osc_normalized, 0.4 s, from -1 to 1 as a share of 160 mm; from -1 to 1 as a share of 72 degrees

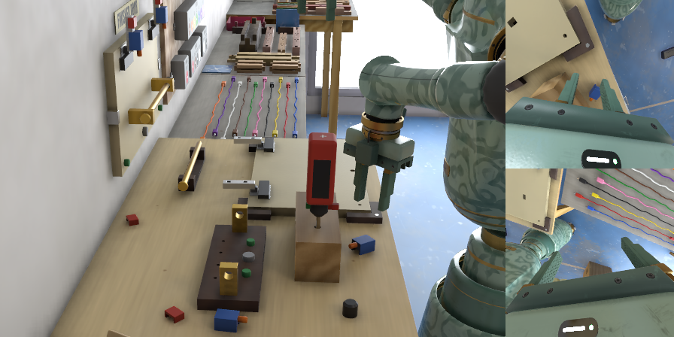R 438 -344 280, -1 1 -100, 57 -82 -1, 110. L 341 284 70, 5 -2 -100, -77 64 -5, 40. Base. Camera 473 1430 593, 6 -92 -38, -100 -7 0

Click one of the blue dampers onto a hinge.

[0.000, 0.000, 0.000, 0.000, 0.000, 0.000, -1.00, 0.089, 0.313, -0.049, 0.010, 0.031, -0.178, 0.27, 0.000, 0.000, 0.000]
